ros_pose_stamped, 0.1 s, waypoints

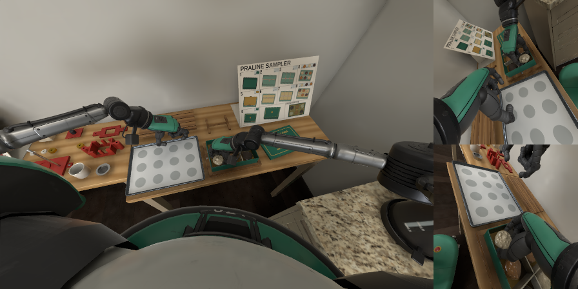R 367 46 59, -12 8 -99, 44 90 2, 29, tips 15 15 124, 15 75 126, 6 43 70, -10 41 63, -21 39 57. L 369 217 150, -1 0 -100, -51 86 0, 35, tips 15 -12 111, 15 -81 112, 6 -44 74, -10 -40 66, -21 -39 60. Base. Head 8 56. Camera 73 10 610, 55 8 -83, 14 -99 0
right_pose: {position: {x: 0.3668, y: 0.0464, z: 0.0589}, orientation: {x: -0.226, y: -0.971, z: -0.025, w: 0.069}}
right_gripper: {position: 0.0288}
right_thumb: {thumb_x: 0.0149, thumb_y: 0.0154, thumb_z: 0.1245}
right_index: {index_x: 0.0154, index_y: 0.0749, index_z: 0.1258}
right_middle: {middle_x: 0.0062, middle_y: 0.0434, middle_z: 0.0705}
right_ring: {ring_x: -0.0097, ring_y: 0.0410, ring_z: 0.0633}
right_little: {little_x: -0.0209, little_y: 0.0393, little_z: 0.0566}
left_pose: {position: {x: 0.3687, y: 0.2170, z: 0.1501}, orientation: {x: 0.264, y: -0.964, z: 0.000, w: 0.004}}
left_gripper: {position: 0.0353}
left_thumb: {thumb_x: 0.0146, thumb_y: -0.0121, thumb_z: 0.1108}
left_index: {index_x: 0.0149, index_y: -0.0810, index_z: 0.1118}
left_middle: {middle_x: 0.0062, middle_y: -0.0438, middle_z: 0.0740}
left_ring: {ring_x: -0.0097, ring_y: -0.0402, ring_z: 0.0661}
left_little: {little_x: -0.0214, little_y: -0.0393, little_z: 0.0599}
base: {forward: 0.0000, left: 0.0000, turn_left: 0.000}
head: {pan: 0.139, tilt: 0.971}

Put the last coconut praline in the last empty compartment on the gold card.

right_pose: {position: {x: 0.3668, y: 0.0465, z: 0.0594}, orientation: {x: -0.225, y: -0.971, z: -0.024, w: 0.072}}
right_gripper: {position: 0.0252}
right_thumb: {thumb_x: 0.0153, thumb_y: 0.0181, thumb_z: 0.1243}
right_index: {index_x: 0.0148, index_y: 0.0725, index_z: 0.1253}
right_middle: {middle_x: 0.0061, middle_y: 0.0434, middle_z: 0.0717}
right_ring: {ring_x: -0.0097, ring_y: 0.0409, ring_z: 0.0637}
right_little: {little_x: -0.0214, little_y: 0.0393, little_z: 0.0579}
left_pose: {position: {x: 0.3685, y: 0.2171, z: 0.1501}, orientation: {x: 0.264, y: -0.964, z: 0.000, w: 0.004}}
left_gripper: {position: 0.0355}
left_index: {index_x: 0.0157, index_y: -0.0816, index_z: 0.1115}
left_middle: {middle_x: 0.0062, middle_y: -0.0438, middle_z: 0.0735}
left_ring: {ring_x: -0.0097, ring_y: -0.0405, ring_z: 0.0651}
left_little: {little_x: -0.0213, little_y: -0.0393, little_z: 0.0600}
base: {forward: -0.0004, left: 0.0002, turn_left: 0.000}
head: {pan: 0.134, tilt: 0.967}
